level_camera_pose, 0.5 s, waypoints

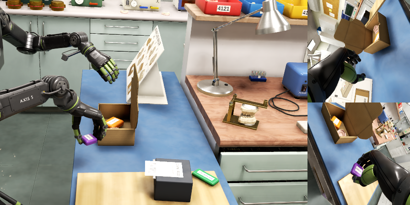R -160 643 1063, 10 99 -10, 75 -1 66, 38, tips 15 19 124, 20 73 125, 4 73 125, -13 72 122, -28 69 109. L -150 650 1569, 52 86 4, -50 27 82, 42, tips 15 -18 124, 21 -75 125, 4 -75 125, -13 -76 121, -28 -78 109. Base. Camera 778, 3 43 90, 100 -8 0
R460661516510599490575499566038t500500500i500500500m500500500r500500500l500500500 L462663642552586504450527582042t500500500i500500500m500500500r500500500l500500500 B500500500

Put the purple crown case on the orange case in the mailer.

R465663565510599491568500574023t500517496i501491499m500494499r500498500 L462663643552586504450527582042t500501499i500501500l501500499
